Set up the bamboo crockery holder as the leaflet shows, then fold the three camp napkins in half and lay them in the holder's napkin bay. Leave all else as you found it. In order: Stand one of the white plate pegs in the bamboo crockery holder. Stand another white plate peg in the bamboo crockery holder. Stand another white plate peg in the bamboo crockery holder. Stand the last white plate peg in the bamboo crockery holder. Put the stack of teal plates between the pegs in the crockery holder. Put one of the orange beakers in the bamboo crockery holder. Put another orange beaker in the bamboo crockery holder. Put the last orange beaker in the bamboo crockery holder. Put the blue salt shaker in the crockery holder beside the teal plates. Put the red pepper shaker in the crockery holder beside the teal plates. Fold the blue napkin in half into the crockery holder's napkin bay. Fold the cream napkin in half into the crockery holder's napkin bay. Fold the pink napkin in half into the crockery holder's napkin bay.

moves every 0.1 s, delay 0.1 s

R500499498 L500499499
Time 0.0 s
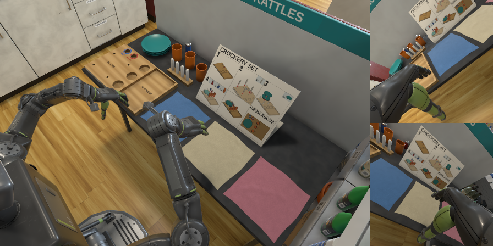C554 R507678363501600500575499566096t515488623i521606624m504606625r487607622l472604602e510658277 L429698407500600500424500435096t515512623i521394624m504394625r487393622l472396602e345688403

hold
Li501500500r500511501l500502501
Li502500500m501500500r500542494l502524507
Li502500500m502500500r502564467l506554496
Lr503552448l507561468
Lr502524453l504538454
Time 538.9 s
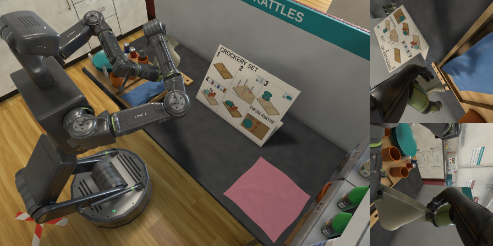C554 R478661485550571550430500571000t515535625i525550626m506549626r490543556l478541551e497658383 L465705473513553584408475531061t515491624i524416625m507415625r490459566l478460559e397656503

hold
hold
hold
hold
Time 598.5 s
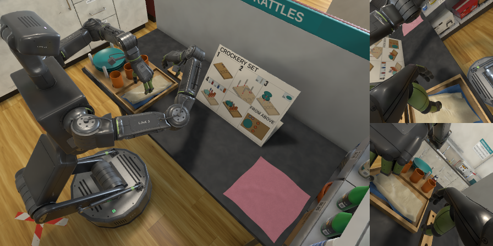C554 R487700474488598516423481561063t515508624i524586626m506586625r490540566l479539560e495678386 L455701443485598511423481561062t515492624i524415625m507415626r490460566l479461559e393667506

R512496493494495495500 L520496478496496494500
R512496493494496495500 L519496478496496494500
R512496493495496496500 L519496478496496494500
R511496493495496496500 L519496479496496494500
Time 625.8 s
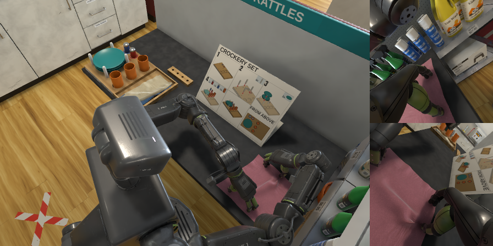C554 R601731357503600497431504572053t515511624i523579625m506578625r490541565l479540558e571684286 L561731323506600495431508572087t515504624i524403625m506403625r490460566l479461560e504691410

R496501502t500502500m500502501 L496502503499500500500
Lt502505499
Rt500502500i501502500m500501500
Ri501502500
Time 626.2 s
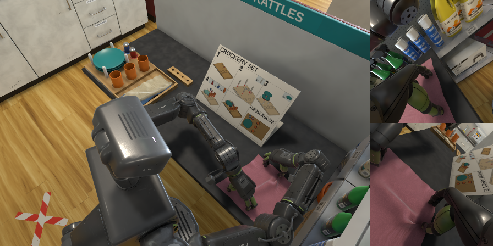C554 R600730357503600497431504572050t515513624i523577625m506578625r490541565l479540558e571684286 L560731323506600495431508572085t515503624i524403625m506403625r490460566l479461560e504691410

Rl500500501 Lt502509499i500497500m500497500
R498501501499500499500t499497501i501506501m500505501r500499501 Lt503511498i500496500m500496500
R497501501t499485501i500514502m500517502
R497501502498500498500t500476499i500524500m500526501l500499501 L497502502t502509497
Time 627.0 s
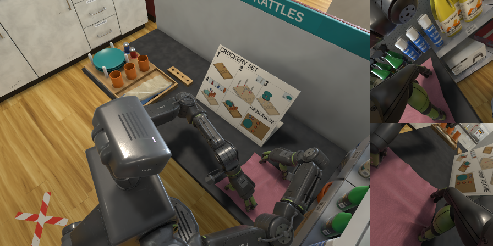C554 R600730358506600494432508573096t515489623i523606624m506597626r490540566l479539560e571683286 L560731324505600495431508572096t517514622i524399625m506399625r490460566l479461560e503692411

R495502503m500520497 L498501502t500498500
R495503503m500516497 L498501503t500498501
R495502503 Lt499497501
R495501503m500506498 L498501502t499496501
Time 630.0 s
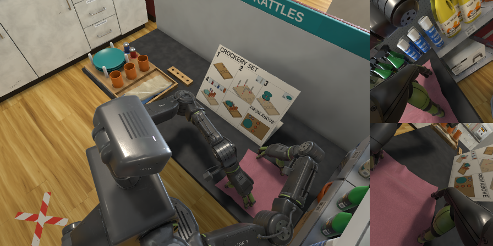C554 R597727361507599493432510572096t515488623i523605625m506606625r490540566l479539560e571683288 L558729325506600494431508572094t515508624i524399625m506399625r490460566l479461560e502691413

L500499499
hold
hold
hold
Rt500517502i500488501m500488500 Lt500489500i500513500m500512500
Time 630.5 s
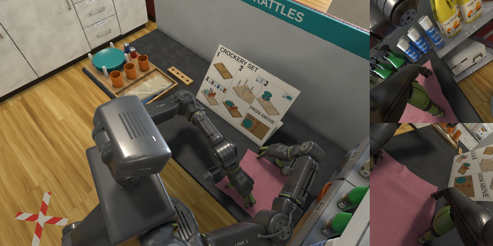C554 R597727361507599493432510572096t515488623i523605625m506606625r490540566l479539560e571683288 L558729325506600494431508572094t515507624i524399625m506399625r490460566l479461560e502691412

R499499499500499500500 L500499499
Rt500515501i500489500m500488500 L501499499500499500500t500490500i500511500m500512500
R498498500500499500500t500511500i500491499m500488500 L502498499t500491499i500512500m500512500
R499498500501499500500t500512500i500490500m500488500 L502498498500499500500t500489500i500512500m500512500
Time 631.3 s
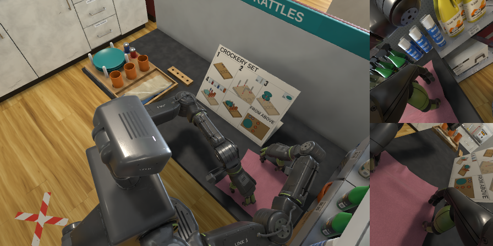C554 R597727361506600494429509570047t515516625i523578626m506578625r490540566l479539560e571682289 L561729324505600494429508570045t515484625i524425626m506424625r490460566l479461560e504691411

Rt500499500i500499500m500499500 L503498498500498500500t500499500i500501500r500500499l500500499
R499499499500499501500t500501500i500498500m500499500r500500499l500501499 L503498498m500501500r500500498
R498499500500498501500r499500500l500501500 L503498498500498500500t500499500i500499500m500500501r499500500l500499500
R498498501501498500500t500503500i500499500m500499500r500500499l500500499 L503498498i500499500m500499500l500500501
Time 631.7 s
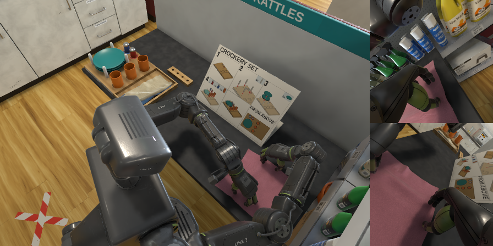C554 R597727361505600495427507568045t515516625i523576626m506576625r490540566l479539559e570682290 L562728323505600494427508568042t515482625i524426626m506425625r490460565l479461559e505690409

R499498500501498500500i500499500m500498500r500500499 L503499498500498499500m500499500r500500501
R499499499501498501500t500501500m500499500r500500501l501500500 L503499498500498499500
R499499500501498501500r500500501 L502499498500498500500
R499500500l500500501 L502500498
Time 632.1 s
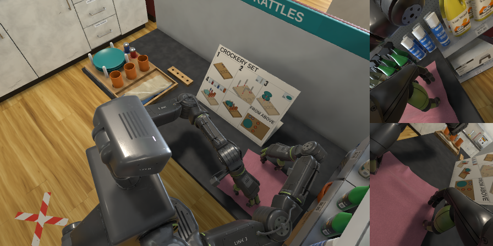C554 R597727361504600496425506566042t515518625i523575626m506575625r490540566l479539559e570682291 L564728323506600495425508566043t515482625i524425626m506424625r490460566l479461560e506691408

R499500500500499500500 L502501498500499500500
R499502499 L501502499
R498503499 L500502500
R498503500 L499503500
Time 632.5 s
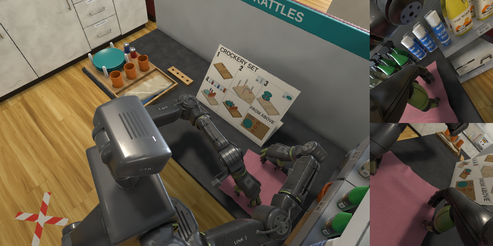C554 R597728361504600496424506565042t515518625i523575626m506575625r490540566l478539560e570682292 L565729322506600495425508565043t515482625i524425626m506424625r490460566l479461560e506691407

R499502500 L499503500
hold
R499500500 L499500500
R498500500
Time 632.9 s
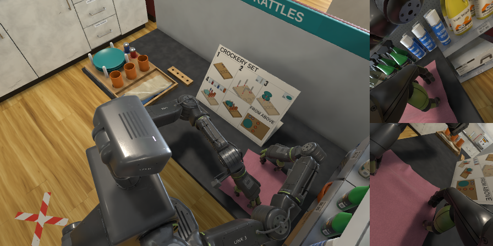C554 R597729361504600496425506565042t515518625i523575626m506575625r490540566l478539560e570682292 L565730322506600495425508565043t515482625i524425626m506424625r490460566l479461560e506692407

hold
hold
hold
R499500499 L499501500
R499502499 L499504500
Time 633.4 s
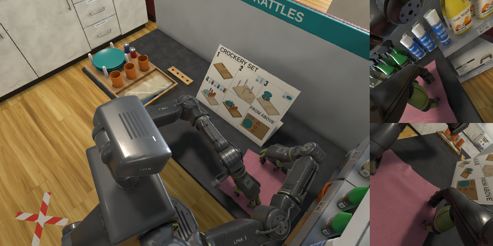C554 R597730361504600496425506565042t515518625i523575626m506575625r490540566l478539560e570683292 L565730322506600495425508565043t515482625i524425626m506424625r490460566l479461560e506692407

R499503499 L499505500
R499502500 L499504500m500501500
R500502499 L500503500
R502502498i501501500 L501502499
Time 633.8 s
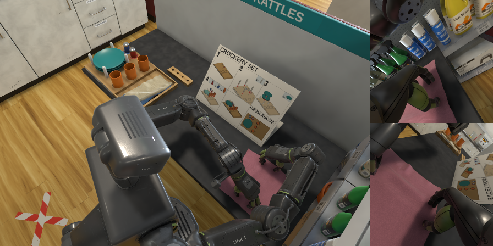C554 R597730361504600497424505565042t515518625i523575625m506574625r490540566l478539560e570683292 L565731322506600495425508565042t515482624i524425626m506425625r490460566l479461560e506692407

R503501496 L502501498t500499500
R504501495 L503501497t500498500
R504501495 L503501497
R504501495i500499500 L503501496
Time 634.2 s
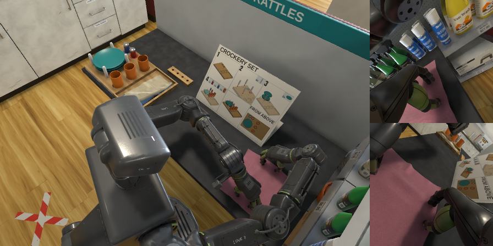C554 R598730360504600497424505565044t515518625i524576625m507578625r490540566l478539560e570683292 L566731322505600495425507565045t515485625i524425626m506425625r490460566l479461560e507692406

R504501494 L503500496t500494499
R505501494m500496500 L503500496t500493499
R505501494 L503500496
R504500495m500495500 L502499497t500496500
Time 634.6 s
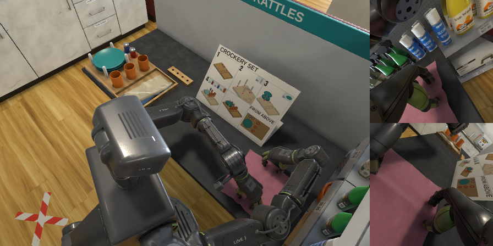C554 R600730359504600497424505565043t515518625i524575625m507577626r490540566l478539560e570682292 L567731320505600495425508565041t515481624i524425626m506425625r490460566l479461560e508692405

R503500495 L502499497
R503500495m499496500 L502500497t500498500
R503500496 L501500497
L500500498t500499500
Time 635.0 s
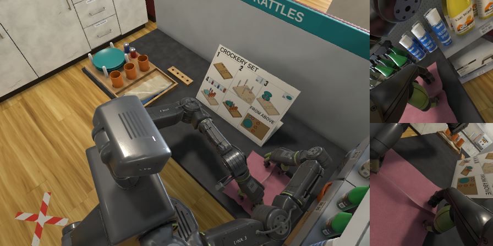C554 R602730357504600497424505565042t515518625i524575625m506575626r490540566l478539560e570682292 L568731319506600495425508565040t515480624i524425626m506425625r490460566l479461560e509692404

Rm500498499 L500500499
R499500499 Lt501499500
hold
Rm500501500
Rt500506500i500495500m500496501 Lt500494500i500505500m500505500
R499500499 Lt500495500
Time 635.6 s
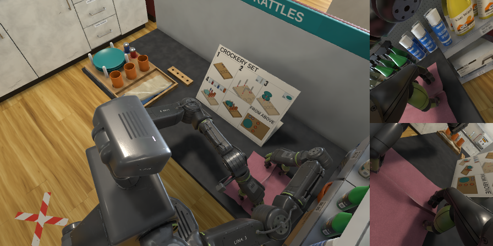C554 R602730357504600497425505565040t515519625i524575626m506573625r490540566l478539560e570682292 L569731319506600495425508565040t515481624i524426626m506426625r490460566l479461560e509692403

Rt500506500i500494500 Li500506500m500505500
Rt500506500i500494500m500494500 Lt500494500i500506500m500505500
Rt500505500i500494500 Li500506500m500505500
Rt500505500i500494500m500494500 Lt500494500i500506500m500505500
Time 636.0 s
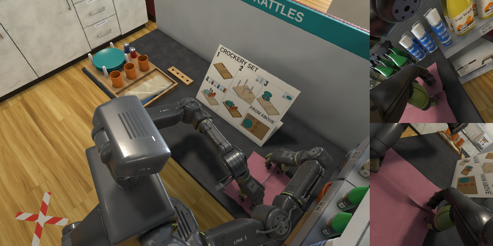C554 R602730357504600497424505565028t515526625i524568626m506569626r490540566l478539560e570682292 L569731319506600495425508565031t515478625i524433626m506432625r490460566l479461560e509692403

Rt500505500i500494500m500494500 Lt500493500i500506500m500505500
Rt500505500i500494500m500494500 Lt500492499i500506500m500505500
Rt500505500i500494500m500493499 Lt500491499i500506500m500505500
Rt500506500i500494500m500493499 Lt501492499i500506500m500505500
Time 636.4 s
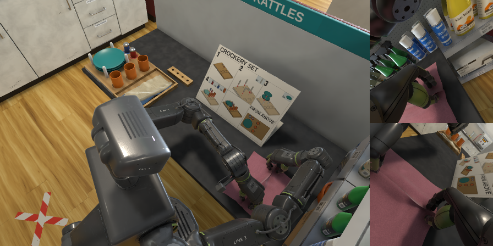C554 R602730357504600497424505565015t515532625i524561626m506564626r490540566l478539560e570682292 L569731319506600495425508565019t514473625i524440626m506438626r490460566l479461560e509692403

Rt500506500i500494500m500494500 Li500506500m500505500
Rt500506500i499493500m500495500 Lt500494500i500506500m500506500
Rt500506500i499492499m500495500 Lt500495500i500507500m500506500
Rt500506499i499491498m500494499 Lt500494500i500507499m500506500
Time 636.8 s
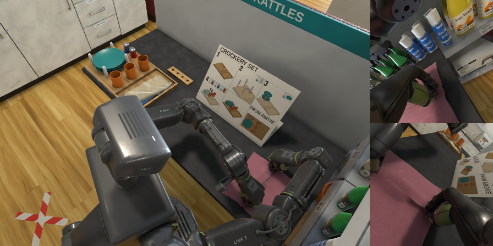C554 R602730357504600496425506565002t515539625i524554627m506556626r490540566l478539560e570682292 L569731319506600495425508565006t515467625i524448626m506446626r490460566l479461560e509692403

Rt500508499i500492498m500494499 Lt500492499m500506499
Rt500507499i499495498m500494499 Lt500492500m500506500
Rt500503499i499497499m500494499 Lt500491499
Rt500507497i498495498m500497498 Lt501491497i498504498m500504498l500500499
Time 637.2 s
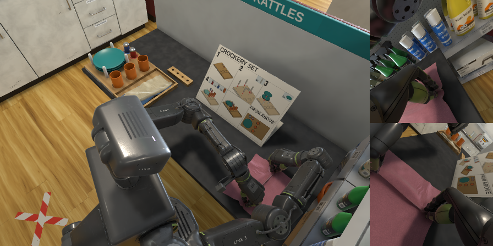C554 R602730357504600497424506565000t515539626i525552626m506553626r490540566l478539560e570682292 L569731319506600495425508565000t515465626i525451625m507450627r490460566l479461560e509692403

Rt501513496i497492498m499495497r500501498l501500498 Lt501485495i497507498m499507496r500500498l500500498
Rt501518494i497490497m499494496r500500497 Lt502480493i497509496m498510494r500500497l501500497
Rl501500497 Li497508497
Rr500500497l501500497 Lr500500497l501499497
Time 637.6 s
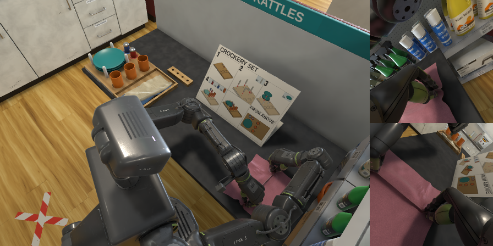C554 R602731357504600496425506565000t515539626i525551626m506553626r490540564l479539558e570682292 L569731319506600495425508565000t515465626i525452625m505450626r490460563l479461557e509692403

Rr500500497 Lr500500497
R500500499t502517494r500500497l500500498 Ll500500498
Rr500500497l500500498 L499501500r500500497l500500498
Rl500500498 Ll500500498
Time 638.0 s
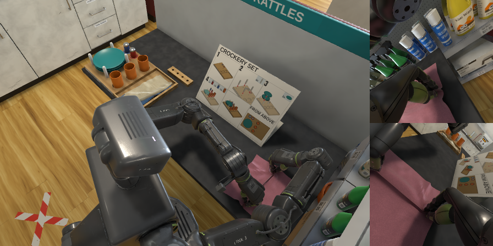C554 R602731357504600496425506565000t515540625i525551626m506553626r490540561l479539555e570682292 L569731319506600495425508565000t514465626i524452625m505451626r490460561l479461555e509692403

Rr500501497l500501498 Lr500499497l500499498
R500500499l500501498 L499501500501500501500l500499498
R500500499501500501500 L499501500502500501500r499499498
Rr499501498l500501499 L500501500502500501500r499499498
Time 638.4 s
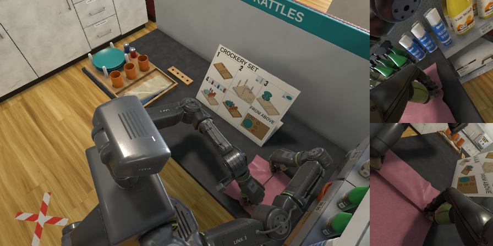C554 R602731357504600497424505565000t515540625i525551626m506553626r491541558l479540552e570682292 L569731319505600496425507565000t514464626i524451625m505451626r490459558l479460552e509692403

R500500499501500501500l500501499 L500501500501500501500l500499499
R500500499501500501500 L499501500501500501500r500499499
R500500499501500502500r500502499l500501499 L499501500502500502500r500498499
R500501499501500502500
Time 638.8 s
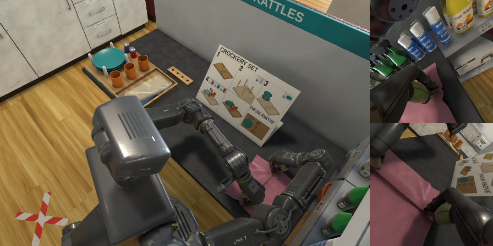C554 R602731357501600499424502565000t515540625i525551626m506553626r490542556l478541551e570681293 L569731319503600498425504566000t514464626i524451625m505451626r490458556l478459551e510691402

R499501499501500501500 L499501500501500501500t502481494
L499501500501500501500
hold
hold
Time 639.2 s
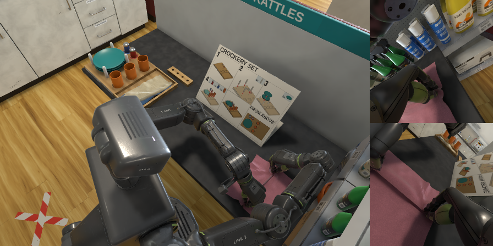C554 R602731357500600499424501566000t515540625i525551626m506553626r490543556l478542551e570681293 L569731319502600499425502566000t514464626i524451625m505451626r490457556l478458551e511690401

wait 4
R499500499 L499500501
R499499499 L499499501
R499498499 L499498500
R499497500 L499497500
R499495500 L498495499
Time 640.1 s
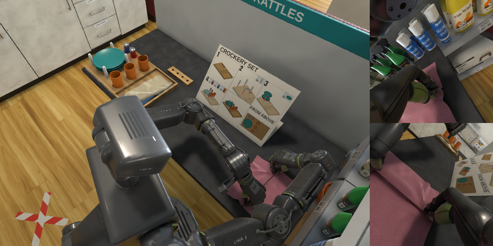C554 R602730356500600499425501566000t515540625i525551626m506553626r490543556l478542551e570681292 L569731319501600499425502566000t514464626i524451625m505451626r490457556l478458551e511690401

R498493500 L498494500
R498493500 L498494500
R499494500 L499494500
R499493500 L499493499
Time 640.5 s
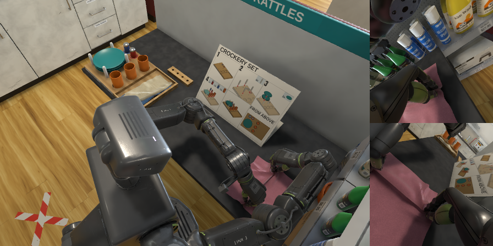C554 R603728356500600499424501566000t515540625i525551626m506553626r490543556l478542551e570681292 L569729319501600499425502566000t514464626i524451625m505451626r490457556l478458551e511689402

R498492500 L499492499
R498491500 L499492499
R499492500 L499492500
R499492500 L498492500
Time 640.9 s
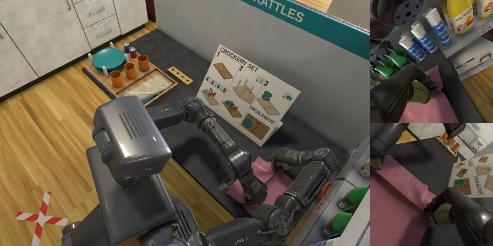C554 R603725356500600499425501566000t515540625i525551626m506553626r490543556l478542551e570679292 L569726319502600499425502566000t514464626i524451625m505451626r490457556l478458551e512688402

R498492500 L498492500
hold
hold
hold
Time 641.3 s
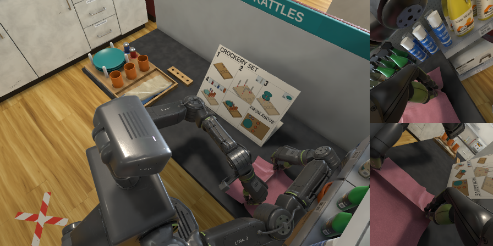C554 R602724356500600499424501566000t515540625i525551626m506553626r490543556l478542551e571679292 L569724319501600499425502566000t514464626i524451625m505451626r490457556l478458551e512687402

hold
R498497500 L499497500
R498495500 L498495500
R498492501 L498492501
R497491501 L498491501
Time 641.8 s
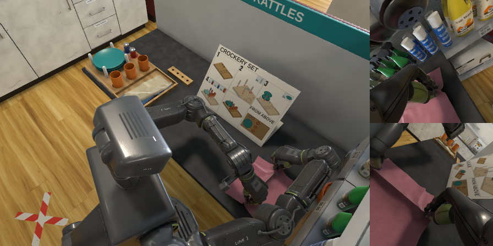C554 R602722357500600499425501566000t515540625i525551626m506553626r490543556l478542551e571678292 L569723319502600499425502566000t514464626i524451625m505451626r490457556l478458551e512686402

R497488501 L497489501
R497486501 L496487502
R496484502 L496485502
R496483502 L496483502
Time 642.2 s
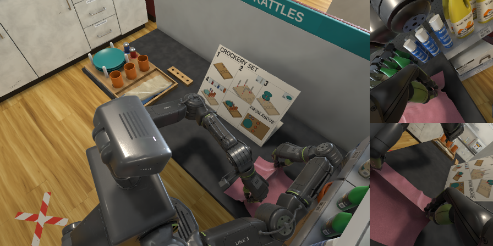C554 R601717357500600499424501565000t515540625i525551626m506553626r490543556l478542551e571676291 L568718320502600499425502566000t514464626i524451625m505451626r490457556l478458551e512683403

R496482502 L496482502
R495482503 L495482503
R494482503 L495482503
R494482503 L495482503
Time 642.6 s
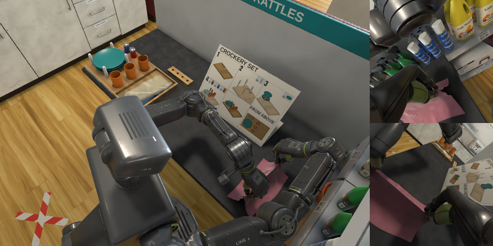C554 R600710358500600499424501566000t515540625i525551626m506553626r490543556l478542551e572674291 L566710321502600499425502566000t514464626i524451625m505451626r490457556l478458551e512680404

R494483504 L494483504
R494483505 L494483504
R494483505 L493483505
R493483505 L493484505e498488506
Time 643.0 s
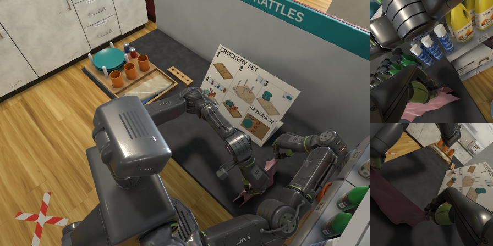C554 R598703360500600499425501566000t515540625i525551626m506553626r490543556l478542551e571670293 L564704323502600499425502566000t514464626i524451625m505451626r490457556l478458551e512676406

R492484505 L492484506
R492485505501501500500 L491485506500501500500
R492487504501503500500e502495498 L489487506500502500500
R492489504500504500500e501496494 L488489507500504500500
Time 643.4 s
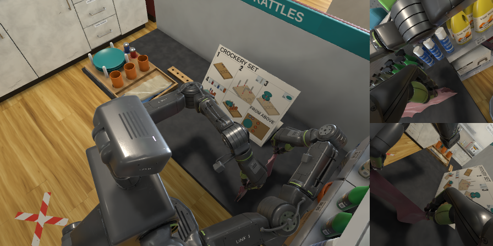C554 R595697362500600500426500567000t515540625i525551626m506553626r490543556l478542551e572668292 L561698326502600499425502567000t514464626i524451625m505451626r490457556l478458551e510672409

R492491503500505500500 L486491508500506500500
R491494502500506500500 L485494509500506501500
R491491503500506500500 L485492508500506501500
R491494503500506500500 L485493508501506501500
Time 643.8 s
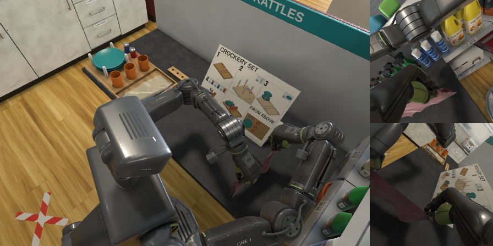C554 R591694364500600500431500573000t515540625i525551626m506553626r490543556l478542551e573669289 L555695329501600499431502573000t514464626i524451625m505451626r490457556l478458551e507672413

R491494502500506500500 L485494509501506500500
R491494502501506500500 L486494509500506500500
R491493503501506500500 L485493508500506501500
R492493502500506500500 L485493508500506501500
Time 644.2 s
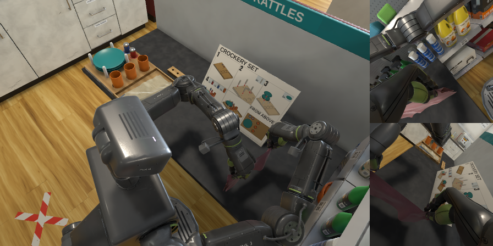C554 R588691365500600500438500579000t515540625i526551626m506553626r490543556l478542551e574670286 L549692333501600500438501579000t514464626i524451625m505451626r490457556l478458551e504671417

R492494502500506500500 L487494508500505500500
R493495502500505500500 L488495508500505500500
R494495501500504500500 L489495506500505501500
R494495501500504500500 L490495505500504501500
